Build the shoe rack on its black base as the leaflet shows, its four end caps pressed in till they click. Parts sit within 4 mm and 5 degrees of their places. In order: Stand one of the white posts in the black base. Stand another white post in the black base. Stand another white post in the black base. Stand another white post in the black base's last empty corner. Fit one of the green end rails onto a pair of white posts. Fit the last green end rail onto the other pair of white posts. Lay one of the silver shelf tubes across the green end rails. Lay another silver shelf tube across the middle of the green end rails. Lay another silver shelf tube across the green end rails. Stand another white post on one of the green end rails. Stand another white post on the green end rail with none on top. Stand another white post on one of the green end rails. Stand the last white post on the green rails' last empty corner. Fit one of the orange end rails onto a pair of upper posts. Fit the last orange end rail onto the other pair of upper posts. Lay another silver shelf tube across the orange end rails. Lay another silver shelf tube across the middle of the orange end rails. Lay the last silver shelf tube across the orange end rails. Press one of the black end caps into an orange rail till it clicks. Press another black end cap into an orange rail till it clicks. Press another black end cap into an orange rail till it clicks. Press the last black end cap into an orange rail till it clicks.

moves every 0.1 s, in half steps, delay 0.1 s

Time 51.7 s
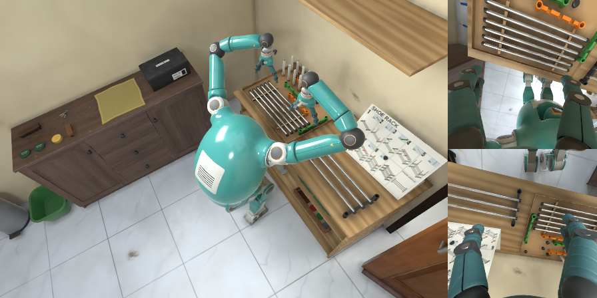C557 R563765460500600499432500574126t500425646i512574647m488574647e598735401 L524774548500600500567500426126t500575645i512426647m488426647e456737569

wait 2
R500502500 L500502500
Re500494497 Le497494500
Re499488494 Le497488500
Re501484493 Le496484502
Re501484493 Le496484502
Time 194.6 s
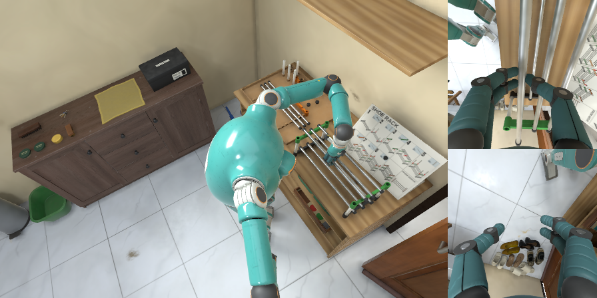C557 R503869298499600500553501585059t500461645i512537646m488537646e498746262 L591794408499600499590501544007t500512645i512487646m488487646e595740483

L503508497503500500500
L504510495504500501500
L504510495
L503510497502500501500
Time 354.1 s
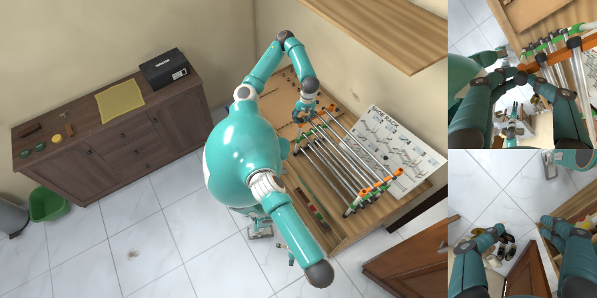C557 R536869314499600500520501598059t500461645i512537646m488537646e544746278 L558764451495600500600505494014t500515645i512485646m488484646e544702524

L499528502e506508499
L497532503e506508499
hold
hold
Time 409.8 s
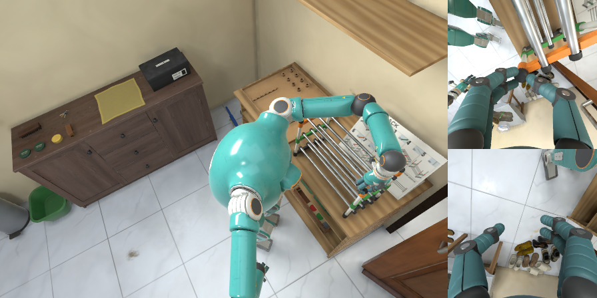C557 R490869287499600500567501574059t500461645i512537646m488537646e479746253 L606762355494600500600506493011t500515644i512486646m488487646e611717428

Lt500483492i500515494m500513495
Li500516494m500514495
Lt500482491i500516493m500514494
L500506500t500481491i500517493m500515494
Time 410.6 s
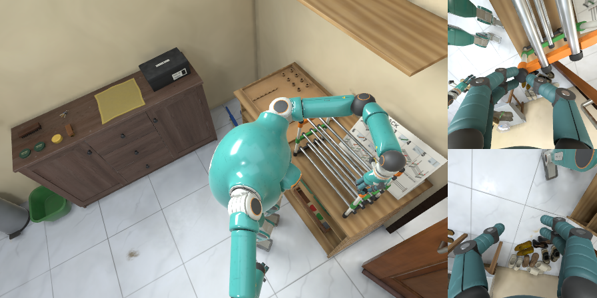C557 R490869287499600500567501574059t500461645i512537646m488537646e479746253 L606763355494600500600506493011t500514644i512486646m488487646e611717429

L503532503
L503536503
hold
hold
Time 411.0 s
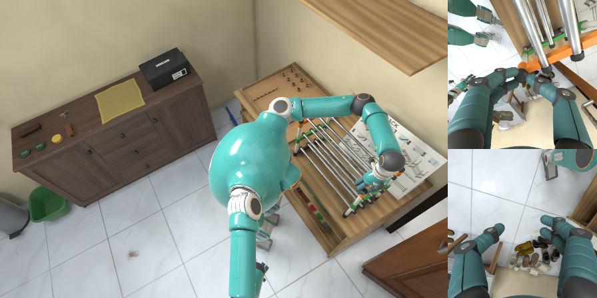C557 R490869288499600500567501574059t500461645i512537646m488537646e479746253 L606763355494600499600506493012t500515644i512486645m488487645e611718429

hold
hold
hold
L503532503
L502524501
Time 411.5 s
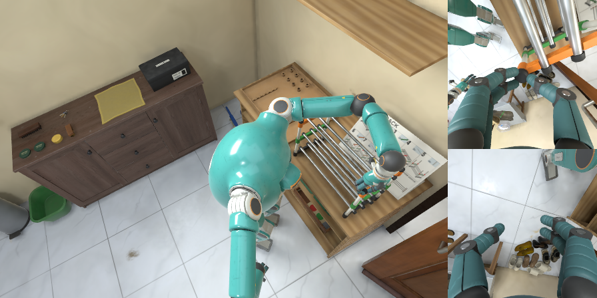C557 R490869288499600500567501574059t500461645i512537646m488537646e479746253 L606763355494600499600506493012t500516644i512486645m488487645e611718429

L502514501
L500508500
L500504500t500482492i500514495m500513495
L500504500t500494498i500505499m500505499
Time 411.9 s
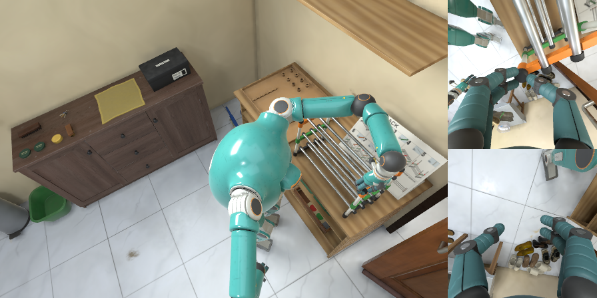C557 R490869287499600500567501574059t500461645i512537646m488537646e479746253 L606763355494600500600506493012t500515644i512486645m488487645e611718428

Lt500501500i500499500m500499500
Lt500503500i500498500m500498500
L500506500501500498500t500504500i500496500m500496500
Lt500504500i500495500m500495500
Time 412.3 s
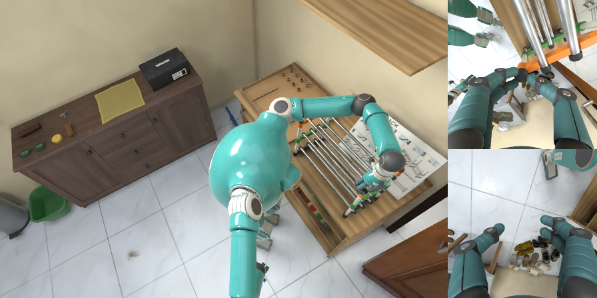C557 R490869287499600500567501574059t500461645i512537646m488537646e479746253 L606763355494600500600506493014t500517644i512485645m488486645e611718428

L500506500t500506501i500491501m500491501
Lt500506501i500492501m500491501
Lt500504501i500495501m500494501
hold
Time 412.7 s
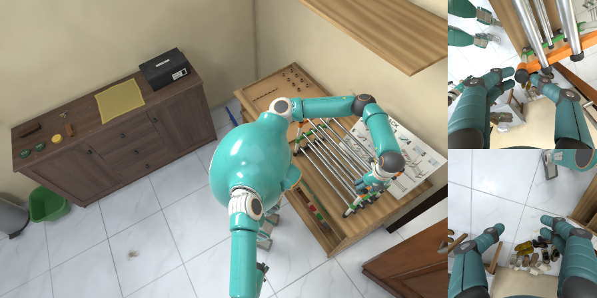C557 R490869287499600500567501574059t500461645i512537646m488537646e479746253 L606763355495600501600505494027t500523645i512478646m488479646e611718428

L500498500t500505500i500496501m500495501
L500480500t500507500i500493501m500493501
L497460497i500494500
L485450490m500496500e489464488
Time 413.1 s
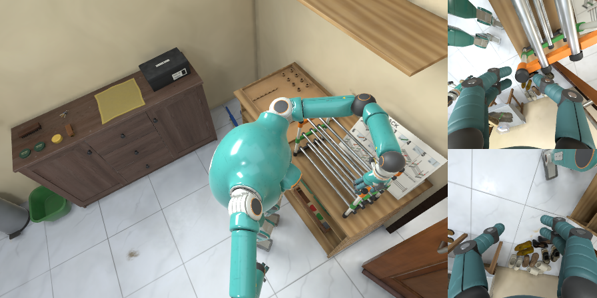C557 R490869287499600500567501574059t500461645i512537646m488537646e479746253 L606762355495600501600505493037t500528645i512474647m488473647e611717428

L466450482e481448482
L440456469e477450468
L418466458
L411482454
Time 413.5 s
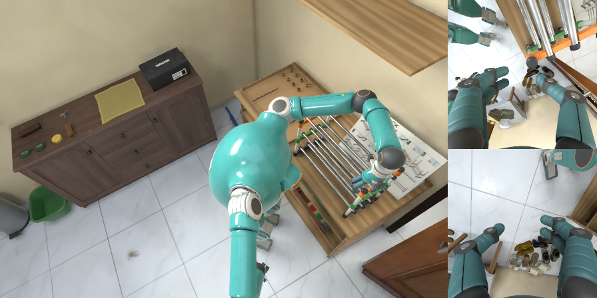C557 R490868287499600500567501574059t500461645i512537646m488537646e479745253 L599751351495600501600505494044t500531645i512470646m488470647e607707424

L416490457
L437496469
L458498481
L481500492
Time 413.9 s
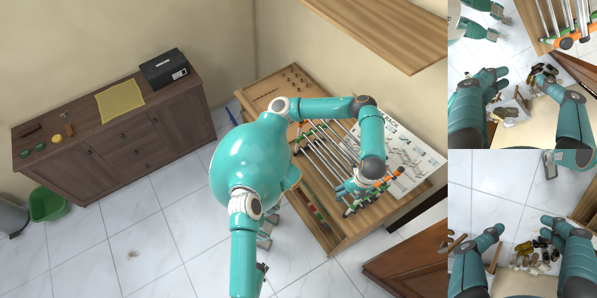C557 R490869287499600500567501574059t500461645i512537646m488537646e479746253 L582748342495600501600505493045t500531645i512470646m488469647e602704413

hold
hold
hold
hold
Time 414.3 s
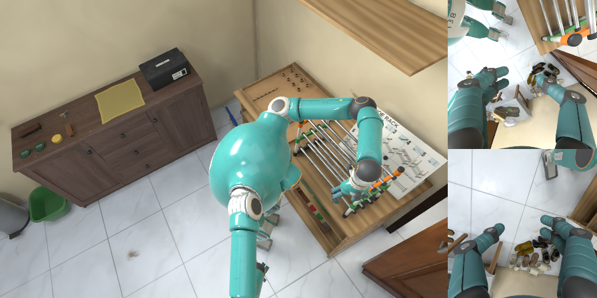C557 R490869287499600500567501574059t500461645i512537646m488537646e479746253 L579748341495600501600505494045t500531645i512470646m488469647e602703412

hold
hold
hold
hold
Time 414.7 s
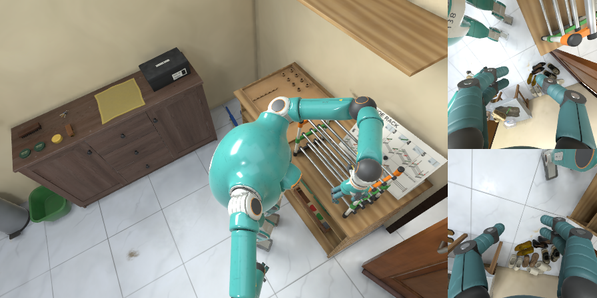C557 R490869287499600500567501574059t500461645i512537646m488537646e479746253 L579748341495600501600505494045t500531645i512470646m488469647e602703412

hold
hold
hold
hold
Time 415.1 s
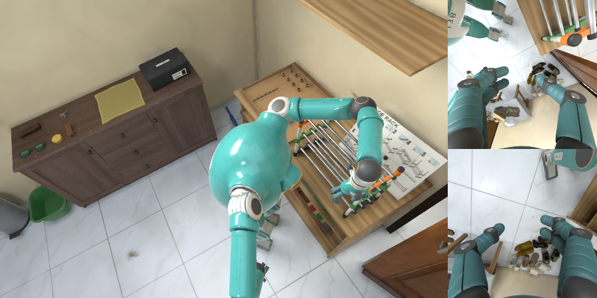C557 R490869287499600500567501574059t500461645i512537646m488537646e479746253 L580748341495600501600505494045t500531645i512470646m488469647e602703412

done
